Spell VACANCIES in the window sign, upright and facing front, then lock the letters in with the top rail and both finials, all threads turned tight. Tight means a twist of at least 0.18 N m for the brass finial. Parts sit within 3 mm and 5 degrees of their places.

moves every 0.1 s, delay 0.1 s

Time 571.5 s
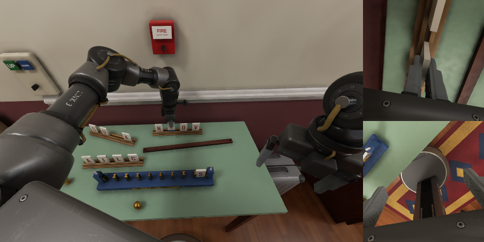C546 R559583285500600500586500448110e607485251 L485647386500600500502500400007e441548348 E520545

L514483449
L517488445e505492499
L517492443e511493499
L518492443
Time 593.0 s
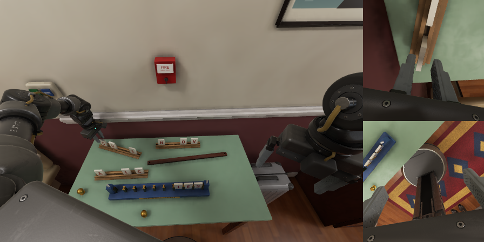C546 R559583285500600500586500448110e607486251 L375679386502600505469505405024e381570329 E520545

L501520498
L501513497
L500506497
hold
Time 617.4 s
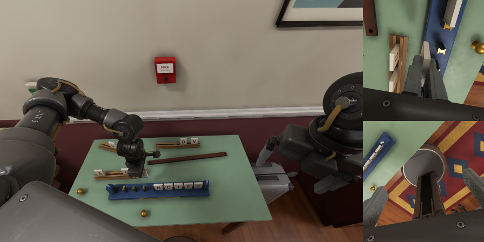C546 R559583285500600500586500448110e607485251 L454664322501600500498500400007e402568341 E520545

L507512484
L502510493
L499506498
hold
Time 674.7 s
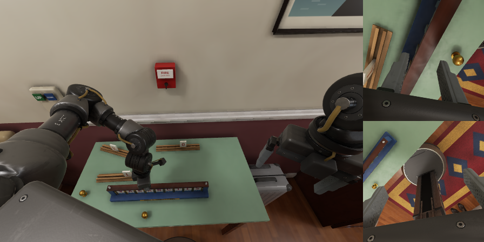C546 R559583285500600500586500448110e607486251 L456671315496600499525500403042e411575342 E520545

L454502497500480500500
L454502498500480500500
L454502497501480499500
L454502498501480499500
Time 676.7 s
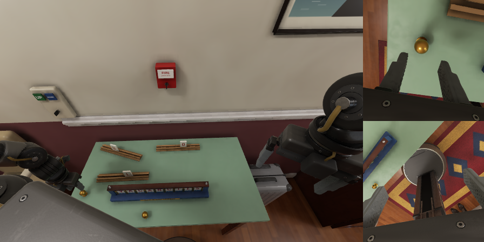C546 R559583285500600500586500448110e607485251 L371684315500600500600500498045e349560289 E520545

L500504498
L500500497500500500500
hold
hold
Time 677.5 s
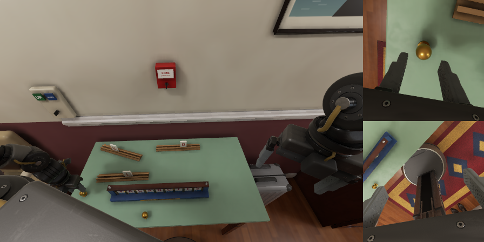C546 R559583285500600500586500448110e607485251 L370688315500600500600500499045e351562291 E520545

hold
hold
hold
L500511499
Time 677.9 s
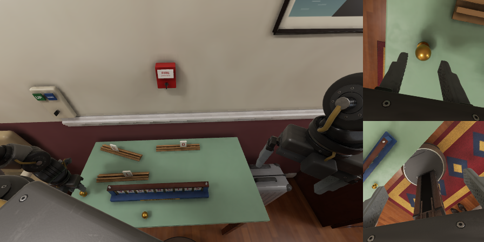C546 R559583285500600500586500448110e607485251 L370688315500600500600500498045e351562292 E520545

L500521498
L500528498
L500528499
L500524499
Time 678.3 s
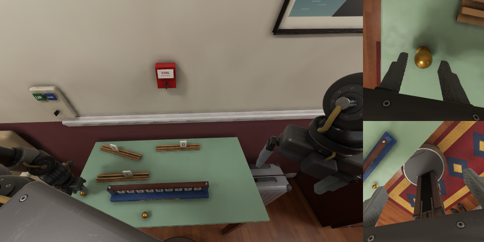C546 R559583285500600500586500448110e607485251 L370696315500600500600500499045e353566296 E520545

L500518498
L500509498
hold
hold
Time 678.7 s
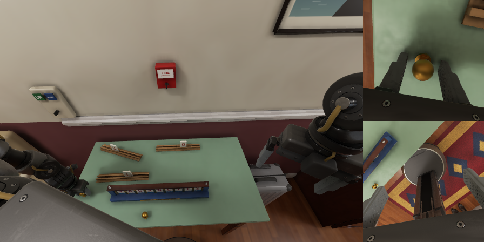C546 R559583285500600500586500448110e607485251 L370702315500600500600500499045e356571300 E520545

L500501499500500500460
L500501499500500500460
L500501499500500500460
L499501499500500500467
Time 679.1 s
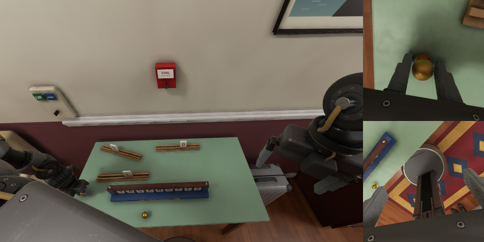C546 R559583285500600500586500448110e607485251 L370702315500600500600500499028e356571300 E520545

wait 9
L500501498
hold
hold
L507488498
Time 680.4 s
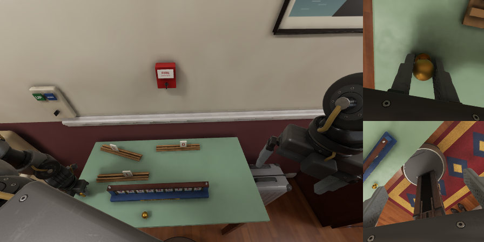C546 R559583285500600500586500448110e607485251 L370702315500600500600500499027e356571300 E520545

L516475498500499500500
L528465499501498500500
L537464498500497500500
L544463498500497500500
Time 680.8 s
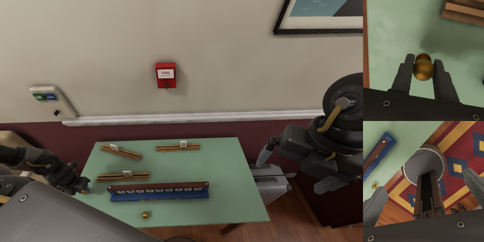C546 R559583285500600500586500448110e607485251 L378691315500600500600500501027e354566297 E520545

L545464499500497500500
L545465499500497500500
L545465498500497500500
L545466498500497500500
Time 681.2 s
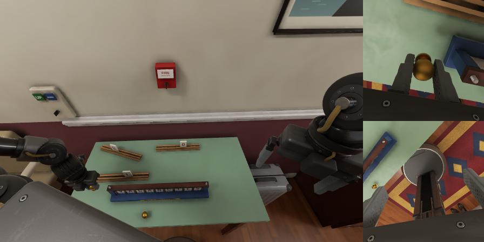C546 R559583285500600500586500448110e607485251 L396676314500600501600500505027e352563295 E520545

L542468498499497500500
L534474499
L523483499500499500500
L513494499500499500500
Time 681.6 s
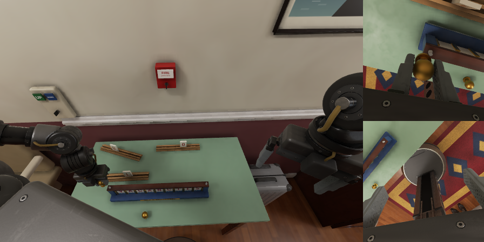C546 R559583285500600500586500448110e607485251 L411664314500600500600500508027e356563303 E520545

L504501498
L500504498
hold
hold
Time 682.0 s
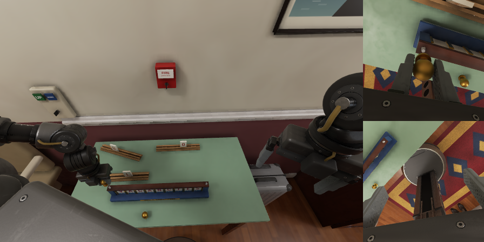C546 R559583285500600500586500448110e607485251 L413664314500600500600500509027e359564306 E520545

hold
L499508499
L499516499
L499519499
L500517499
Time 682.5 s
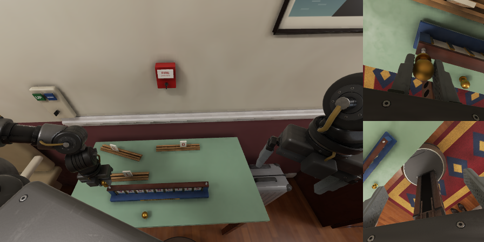C546 R559583285500600500586500448110e607485251 L413667314500600500600500509027e359565306 E520545

L500512499
L500509498
L500506499
L500506499
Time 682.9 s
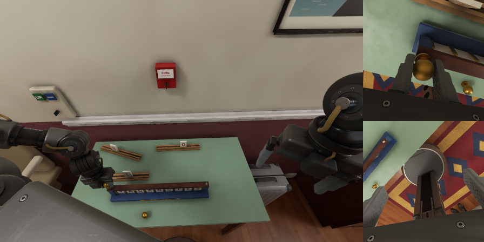C546 R559583285500600500586500448110e607485251 L413672314500600500600500509027e360567307 E520545

L499506499
L499506498
hold
L500502499
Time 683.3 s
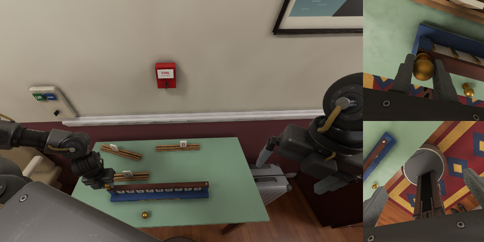C546 R559583285500600500586500448110e607485251 L413674314500600500600500509027e361568308 E520545

hold
hold
L500502499500522500500e506500510
L500502499500544500500
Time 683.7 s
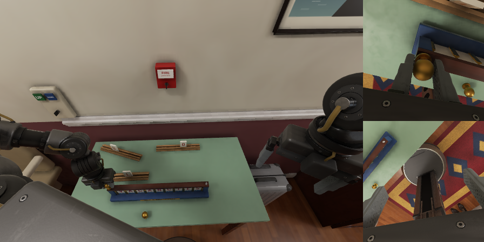C546 R559583285500600500586500448110e607485251 L413674314500600500600500508027e361568308 E520545

L500502498500558500500
L500502498500559500500
L500502498500559500500
L500502498500559500500e506501509
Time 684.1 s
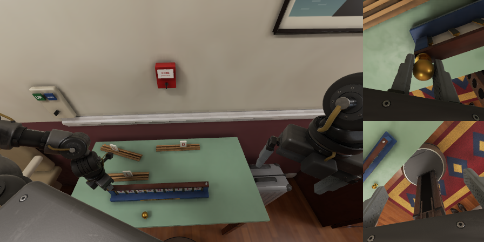C546 R559583285500600500586500448110e607485251 L413674314500600500578500437027e361568308 E520545

L499502498500559500500
L499502498500559500500
L499502498500559500500
L499502498500559500500e507501509
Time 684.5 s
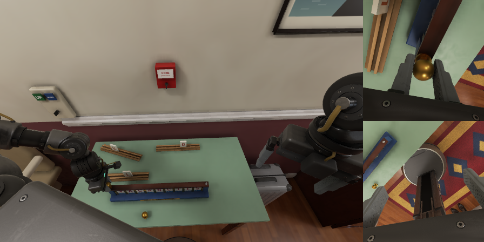C546 R559583285500600500586500448110e607485251 L413674314500600500509500400027e361568308 E520545

L499502498500559500500
L499502499500558500500
L499502499500558500500
L499502499500558500500
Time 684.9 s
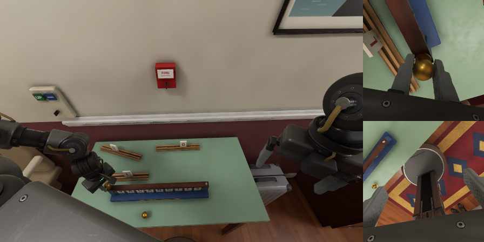C546 R559583285500600500586500448110e607485251 L413674314500600500435500424027e361568308 E520545

L499502499500559500500e507500510
L499502499500559500500
L499502499500559500500
L499502499500559500500
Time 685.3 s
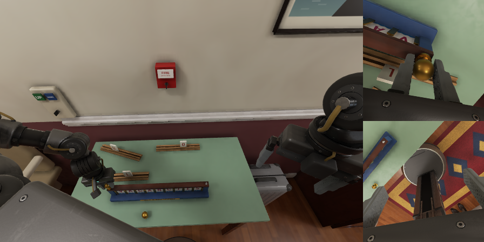C546 R559583285500600500586500448110e607485251 L413674314500600500400500493027e361567309 E520545

L499502499500558500500
L499502500500558500500
L499502500500559500500e507500510
L499502500501559500500
